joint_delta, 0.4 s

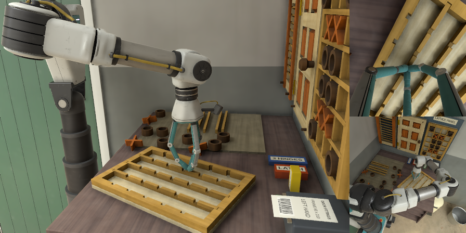R joints 90 63 -107 92 -91 73 -34, 511 -341 39, 1 0 -100, -46 -89 -1, 0, tips 0 -4 198, 2 3 198, -5 2 198. Torso joints 438. Base. Camera 599 -1120 458, -15 93 -32, 99 14 -4

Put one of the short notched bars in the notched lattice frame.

R535493522537511552577505t500490500i509504500m494504500 B500500500
